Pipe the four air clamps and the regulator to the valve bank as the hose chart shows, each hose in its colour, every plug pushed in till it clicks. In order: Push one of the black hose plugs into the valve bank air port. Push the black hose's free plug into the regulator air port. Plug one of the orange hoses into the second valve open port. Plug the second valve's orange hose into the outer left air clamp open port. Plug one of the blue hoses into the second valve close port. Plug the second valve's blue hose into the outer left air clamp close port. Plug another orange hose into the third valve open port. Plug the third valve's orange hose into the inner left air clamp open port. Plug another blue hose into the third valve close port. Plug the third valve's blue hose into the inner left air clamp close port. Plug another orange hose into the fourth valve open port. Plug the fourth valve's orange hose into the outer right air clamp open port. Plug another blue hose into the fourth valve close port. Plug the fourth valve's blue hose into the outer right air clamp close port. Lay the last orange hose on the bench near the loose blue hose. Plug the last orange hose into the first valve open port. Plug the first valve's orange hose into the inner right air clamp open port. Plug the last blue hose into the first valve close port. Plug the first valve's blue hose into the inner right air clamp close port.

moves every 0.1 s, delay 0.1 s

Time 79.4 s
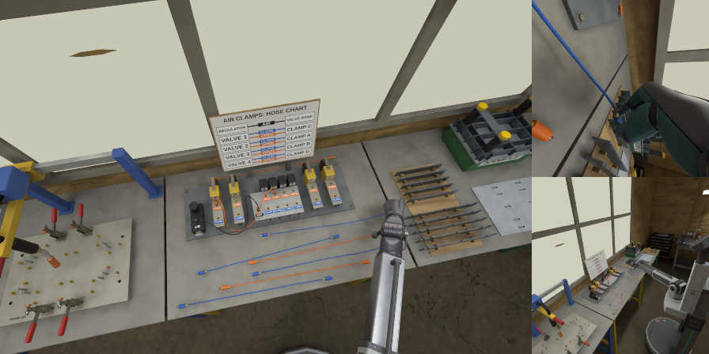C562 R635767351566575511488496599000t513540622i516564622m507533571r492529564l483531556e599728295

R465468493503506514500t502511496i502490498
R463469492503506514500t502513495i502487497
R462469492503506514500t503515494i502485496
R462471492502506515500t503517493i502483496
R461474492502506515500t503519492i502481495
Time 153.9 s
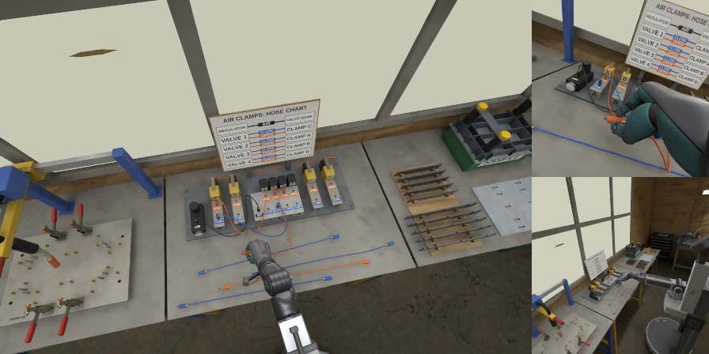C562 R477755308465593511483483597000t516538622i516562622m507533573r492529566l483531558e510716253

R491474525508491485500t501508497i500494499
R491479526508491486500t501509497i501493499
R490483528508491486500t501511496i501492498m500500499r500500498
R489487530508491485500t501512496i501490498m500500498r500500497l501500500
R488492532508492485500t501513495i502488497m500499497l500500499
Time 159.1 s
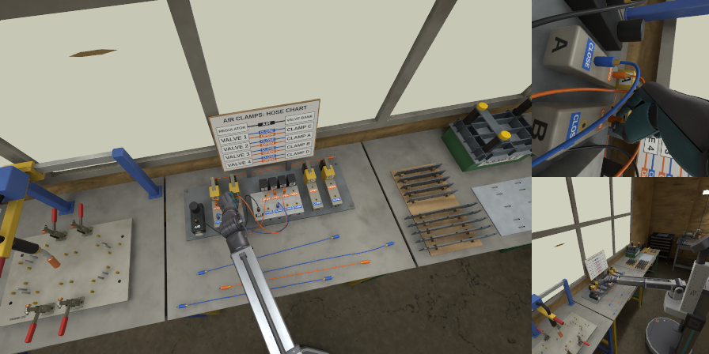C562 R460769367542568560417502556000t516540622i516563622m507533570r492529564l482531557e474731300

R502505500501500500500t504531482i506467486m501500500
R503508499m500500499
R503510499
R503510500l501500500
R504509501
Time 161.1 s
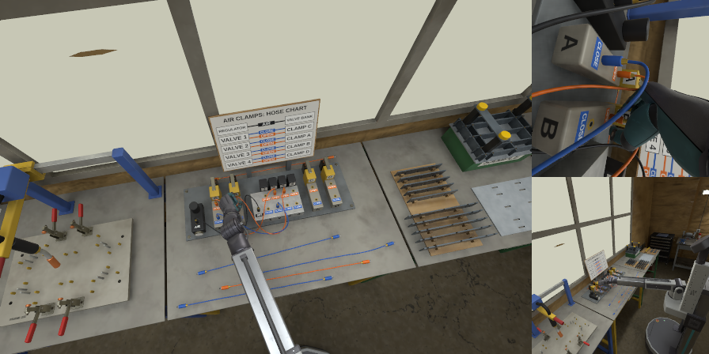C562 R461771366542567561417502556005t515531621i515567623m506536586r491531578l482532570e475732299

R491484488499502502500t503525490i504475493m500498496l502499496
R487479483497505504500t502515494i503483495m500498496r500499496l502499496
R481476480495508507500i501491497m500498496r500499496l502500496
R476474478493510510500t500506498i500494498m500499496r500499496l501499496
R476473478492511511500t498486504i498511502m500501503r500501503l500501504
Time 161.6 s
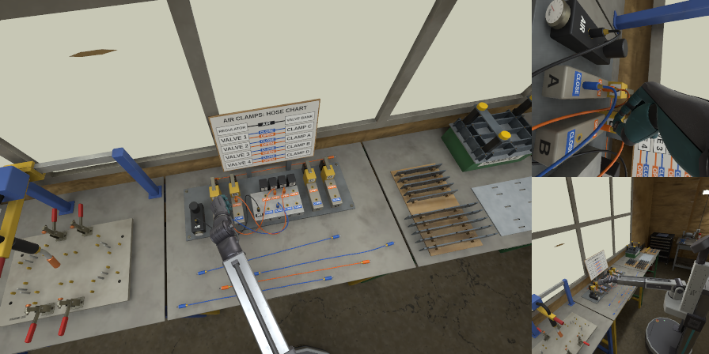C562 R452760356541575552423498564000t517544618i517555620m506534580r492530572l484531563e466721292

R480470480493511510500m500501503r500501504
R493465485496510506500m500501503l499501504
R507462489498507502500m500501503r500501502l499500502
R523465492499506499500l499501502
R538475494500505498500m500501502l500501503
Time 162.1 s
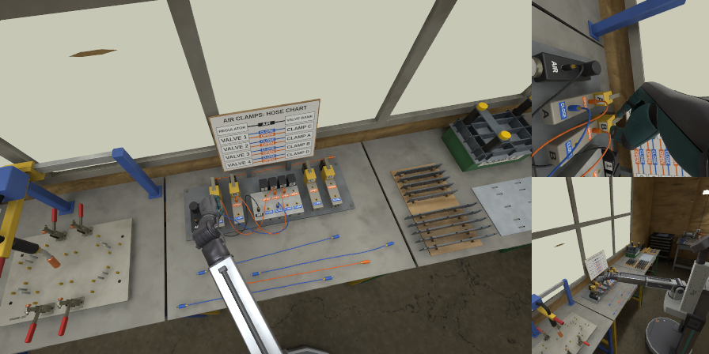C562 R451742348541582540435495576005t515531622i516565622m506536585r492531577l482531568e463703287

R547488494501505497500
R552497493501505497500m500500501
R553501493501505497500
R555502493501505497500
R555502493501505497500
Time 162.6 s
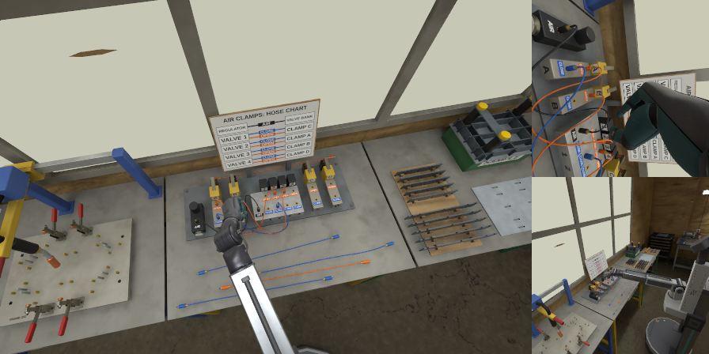C562 R478739343548579538442496581006t515530622i516565622m506536587r492532578l482532570e483702280

R554502493500505497500
R553503492500505497500
R553505492501505497500
R553508493501505497500
R553511494501506497500
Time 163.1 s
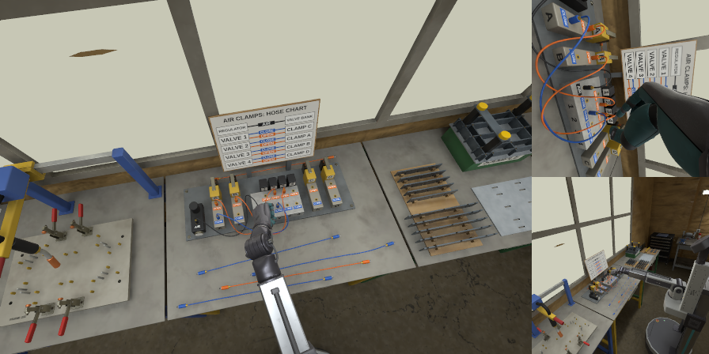C562 R506742337555576535449498586006t515530622i516565622m506536587r492532578l482532570e503705274

R552514494501506497500
R550516493500505497500
R550518493500505497500
R550518493501505497500
R550518493501505497500
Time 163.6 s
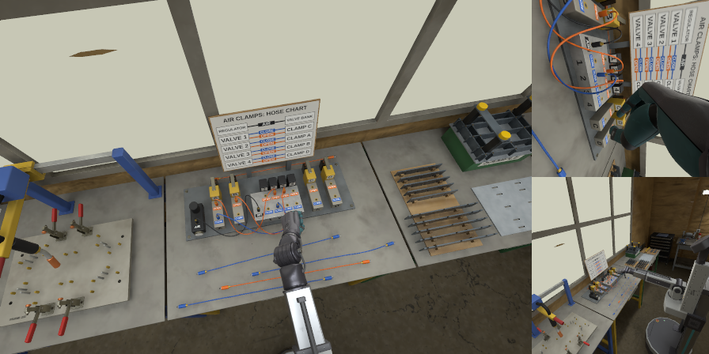C562 R534750332562573530457499590006t515530622i516565622m506536587r492532578l482532570e522713269

R550519493501505497500
R548521494501505497500
R546525494500505497500
R538529495500505498500
R530533496501504498500
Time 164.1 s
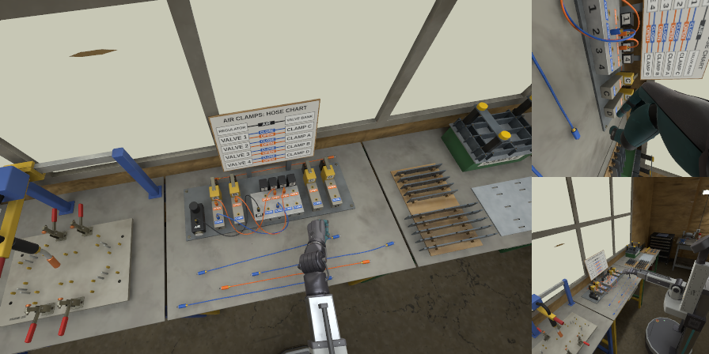C562 R558763328567569525465500594006t515530622i516565622m506536587r492532578l482532570e538725265

R524535497501503498500
R518532498500503498500
R513524499
R508515499500501499500
R503507499
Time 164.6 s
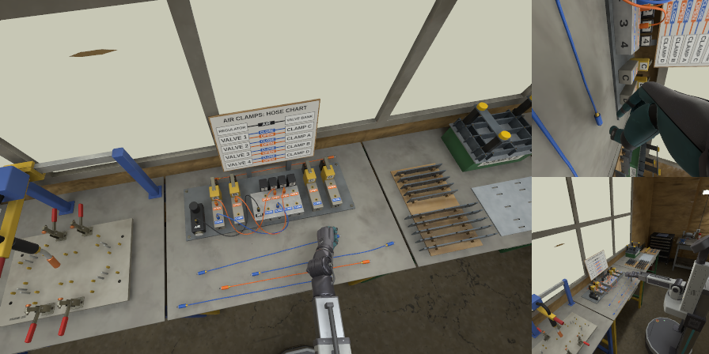C562 R567777326570567523469500595006t515530622i516565622m506536587r492532578l482532570e543737264

R501502500
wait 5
R500501501
R499501501
hold
hold
hold
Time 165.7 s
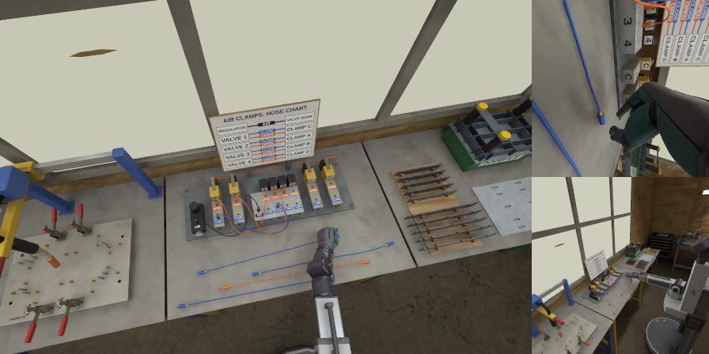C562 R567778326571567523469500595006t515530622i516565622m506536587r492532578l482532570e543738264

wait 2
R503506505500503500500
R506512509500505500500
R507516511500505500500
R507518510500504500500
R504517506
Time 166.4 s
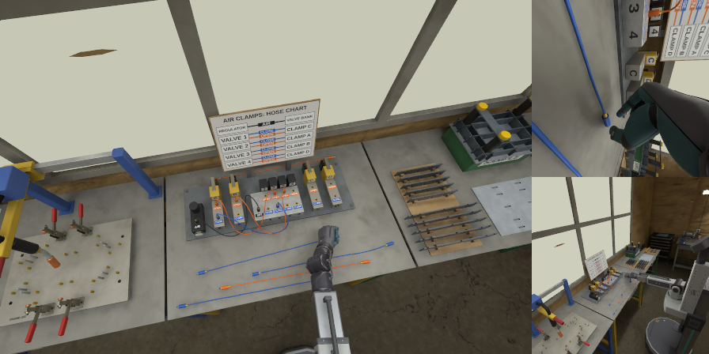C562 R570784330572567518476500597006t515530622i516565622m506536587r492532578l482532570e543743270

R502514502500501500500
R500509501
R500506501
hold
Rt502503500i500502501
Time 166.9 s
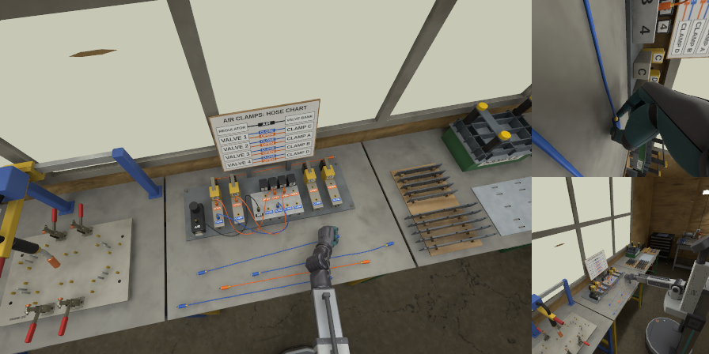C562 R570788330572567517477499597006t513530621i515566622m506536587r492532578l482532570e543747271

Rt503513496i501491498m500499497r500499497l500500499
Rt504523491i503480494m500498496r500499496l501499496
Rt504521491i504478493m500498496r500499496
Rt502508497i502489497m500498496r500499496l502499496
R501503500m500498496r500499496l502500496
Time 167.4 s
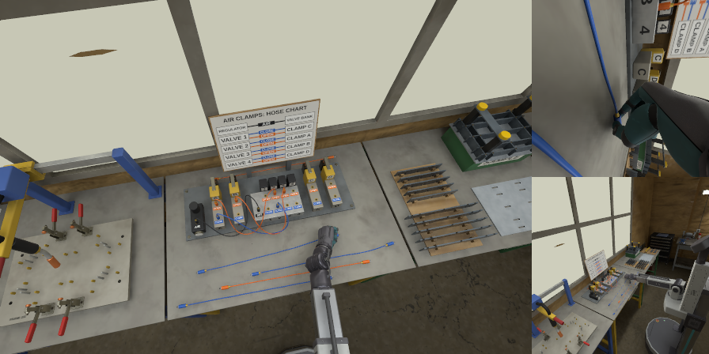C562 R570788330572567518477499597000t515539619i516563622m506534582r492531574l483531566e543747270

Rm500499496r500499496l501500496
Ri502488497m500499496r500499496l501499496
Rm500499496r500499496l500499496
Rm500499496r500499496l500500497
Rm500499496r500499496
Rt502511496i503484496m501499496r500500496l500501499
R501501500t502512495i503483495m500500496r500500496l500501499
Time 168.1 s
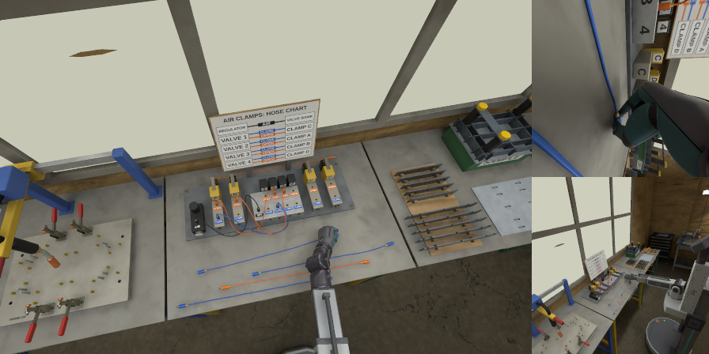C562 R570788330572567518477499597000t515539619i516563622m507532574r492529567l483531558e543747270

R501498500i503482495m500500497
R501493501t502513495m500500497r500500497
R500485501500501501500t501511496i502486496m500500498
R499477501501502505500t501505498i501493498
R498472500501504509500t500503499i500496499
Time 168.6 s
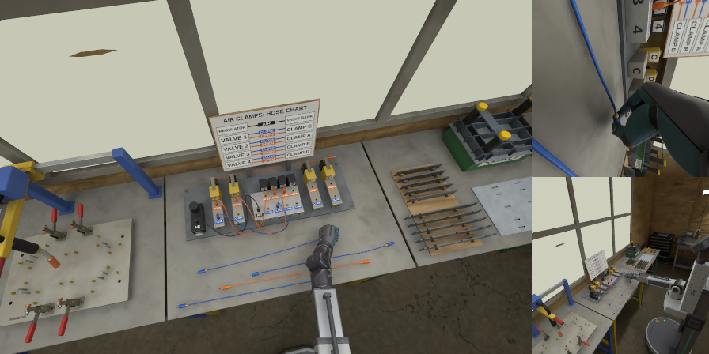C562 R570782330570569517478498598000t515538620i516562622m507532570r492529564l483531556e544742270

R498468501502506513500
R496466501503507516500t501504499
R494466502503507517500
R492468503503507517500
R490469504503507517500
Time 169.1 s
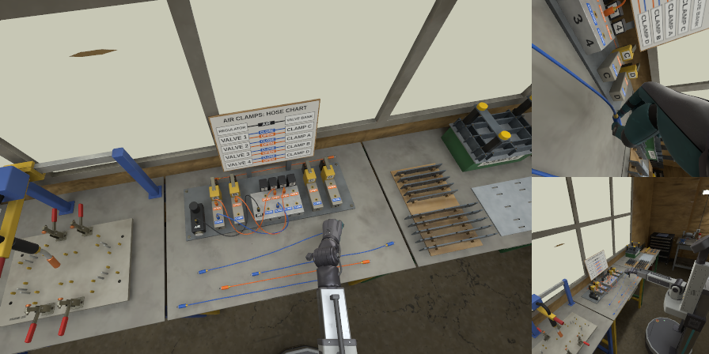C562 R566765331550585514492488599000t515537620i516563622m507532570r492529564l483531556e546723271

R489469505503507516500
R488470506503508516500
R487472506503508517500
R485475506503507517500
R483478507503507517500
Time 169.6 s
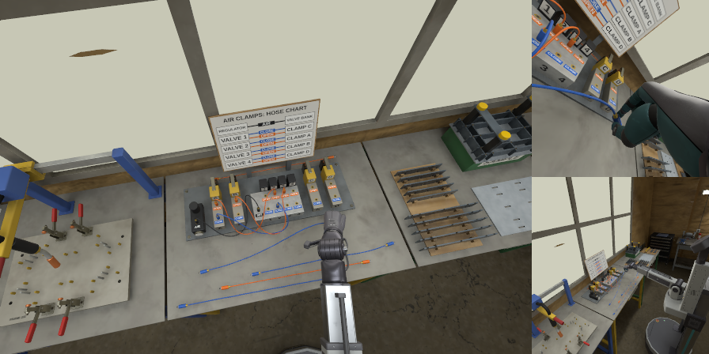C562 R559750333524596515511482598000t515537620i516563622m507532570r492529564l483531556e547709273

R481482508503507517500
R479486509503507517500
R477490510503507518500t500507498i501493499
R475494510503507518500t501509497i502490498
R473497511503507517500t501511496i502488497
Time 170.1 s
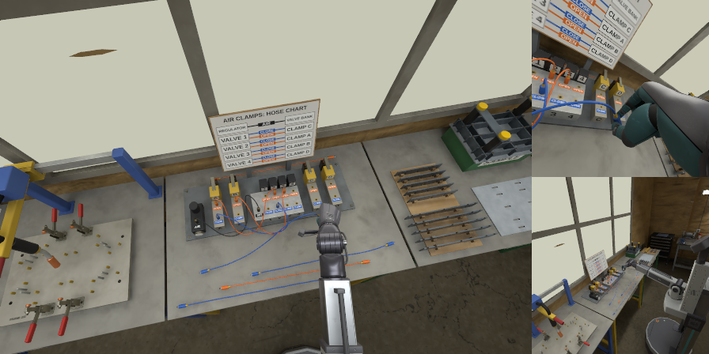C562 R546743339495598520530482594000t514538620i516562622m507532570r492529564l483531556e544703277

R472499512503507517500t502513495i502486496
R472501512503507517500t502515494i502485496
R473501514503507517500t502516493i502484495
R475502517503507517500t503517493i503482495
R477502520503507517500t503519493i503480494
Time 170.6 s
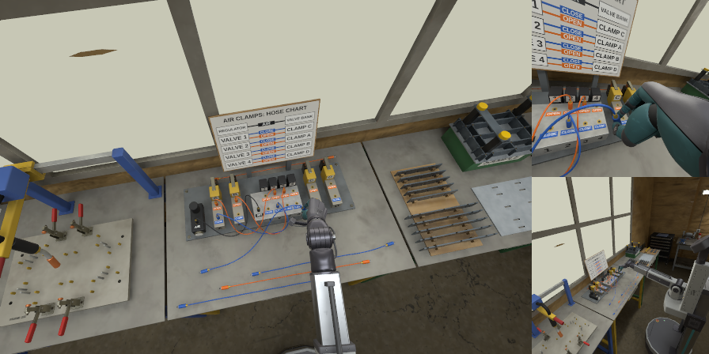C562 R530743347469591529547488588000t514539620i516562622m507532570r492529564l483531556e537706282

R479503523503507517500
R481505525503508517500
R485509523503508517500t504521490i503483494
R488515519503506514500
R491523514502503508500
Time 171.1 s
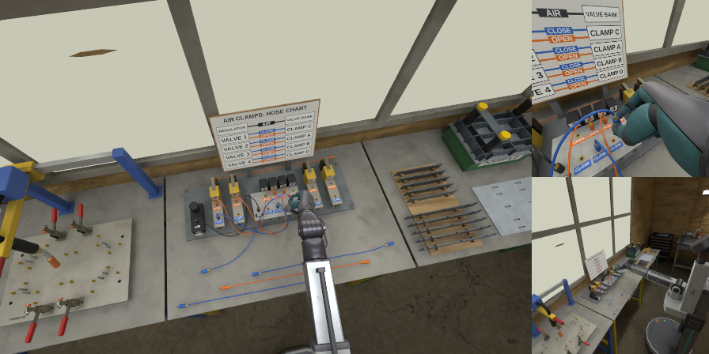C562 R520746359448576539560499580000t513539621i516561622m507532570r492529564l483531556e534713290

R495530510501501503500
R498533505
R500530501t504513495i502486497
R500522499t503507498i501492499l501500500
R501513500
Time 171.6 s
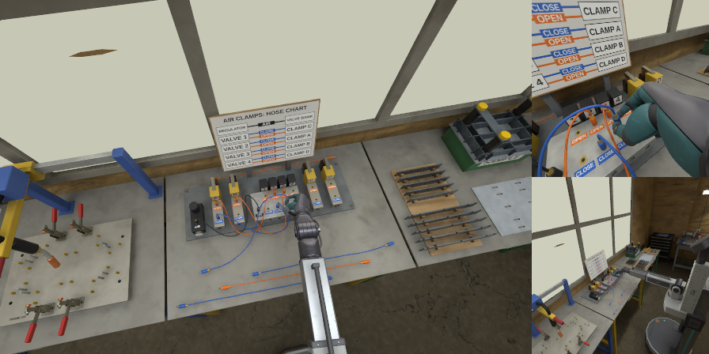C562 R519761362447574541560500580000t514539621i516562622m507532570r492529564l483531556e533726292

R501506500
Rt502510496i501493498
hold
hold
hold
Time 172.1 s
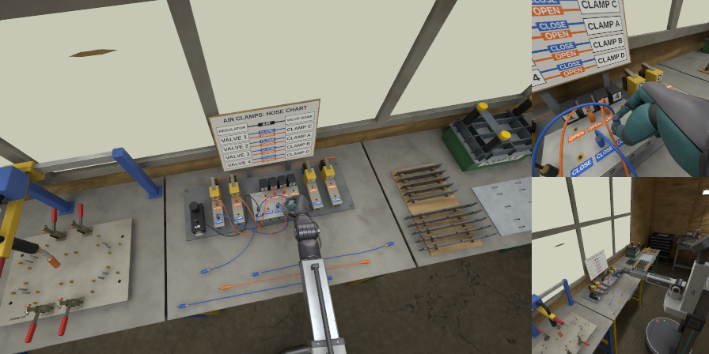C562 R519763362447574541560500580000t515538621i516562622m507532570r492529564l483531556e533728292

R501505501499500503500
R503510501499500506500
R504513501499500506500
R504514501499500505500
R502511501
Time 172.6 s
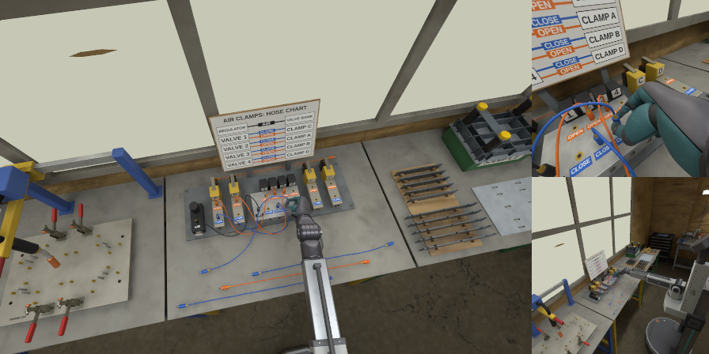C562 R520768362441570540560506580000t515538621i516562622m507532570r492529564l483531556e536732293

R501507501
R500506500
R500505500
R500503500
Rt501512495i501491498l500500501
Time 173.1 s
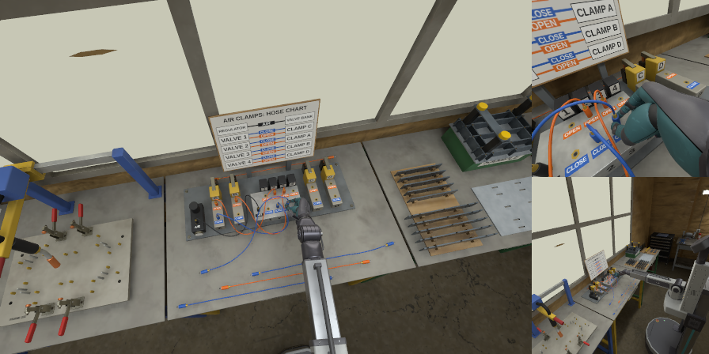C562 R520770362440570540560506580000t516538621i516562622m507532570r492529564l483531556e536735293

Rt501514494i501489497
R500502501499500501500t501516493i502487496
Rt501517492i502484495
Rt502518492i503481495
R500501500t502519491i503480494
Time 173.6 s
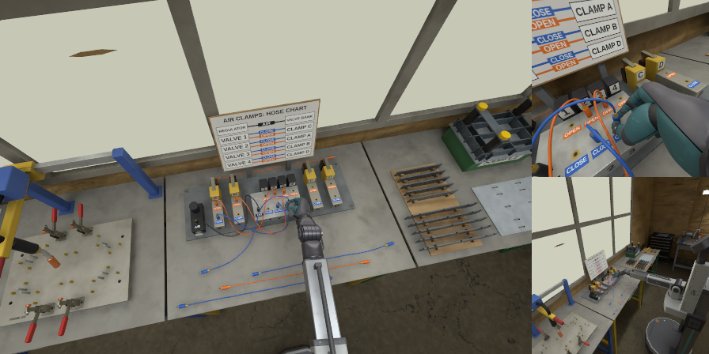C562 R520770362440569539560507580000t515540620i516563622m507532570r492529564l483531556e536735293

hold
hold
hold
R499501500501500498500
R498501500502500496500
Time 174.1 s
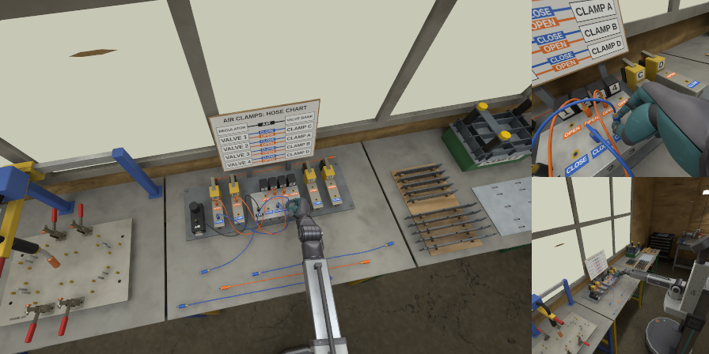C562 R520770362441570540560506580000t515540620i516563622m507532570r492529564l483531556e536735293

R498501499502500496500
R499501499502500496500
hold
hold
hold
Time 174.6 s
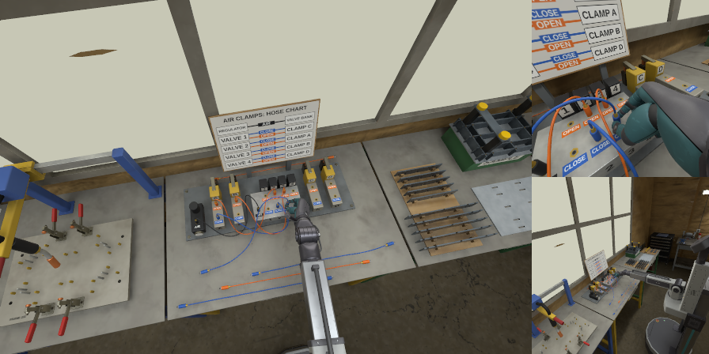C562 R519770361444572542560500580000t515540620i516563622m507532570r492529564l483531556e534735292

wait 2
R499503501499500500500
R499504501498500500500
R499506501497500500500
R500507501t501518492
R500508501
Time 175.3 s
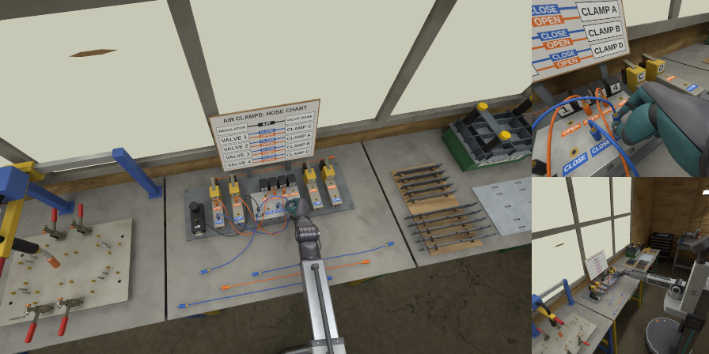C562 R519771362444573540560502580000t516540620i516563622m507532570r492529564l483531556e534735293

R499509501
R499509501499500499500
R499508501
hold
hold
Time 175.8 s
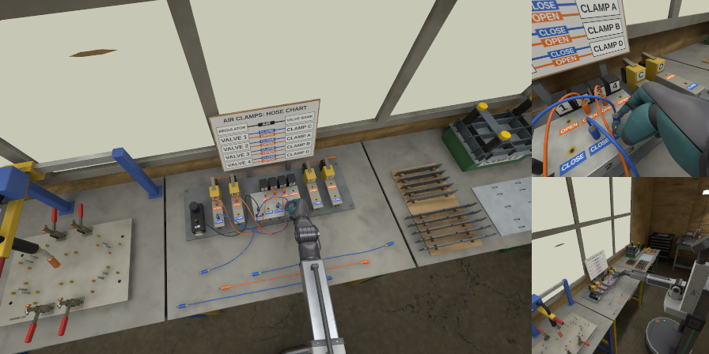C562 R519772362445573540560502580000t516540620i516563622m507532570r492529564l483531556e534736293

R499505502t500514494i502485496
R499503502t500505498i501495499r500500499
R499501501t500499500i500501500r500500501
R499500501r499500500
Rt500499500r500500499
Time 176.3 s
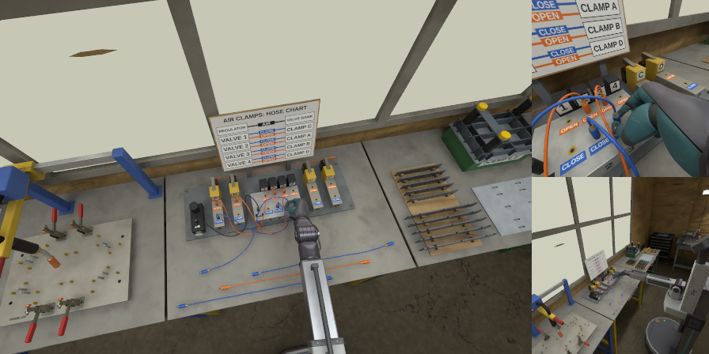C562 R519772362445573540560502580000t515539620i516565623m507532570r492529565l483531557e534736293

Rt500499500i499500500r500500499
R500500501t500497500i499502500
Ri500503500
R501499500t500499500i500501500
R503495499t500496500m500500503r499501504l500500502
R507491496t500495501i500498500m500502511r499501506l500499506
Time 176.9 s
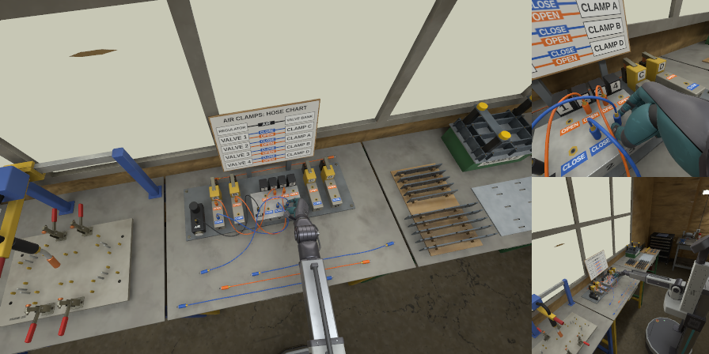C562 R519772362445573540560502580000t515536621i515567623m507532570r492529564l483531557e534735293

R514484493500498498500m500502508l500500507
R521478491499495496500t500497501m500501505r500500506l500501510
R528475490499491493500m500501506r500500505
R532473490498489490500r500501504
R531471490498487488500m499503506r500501502
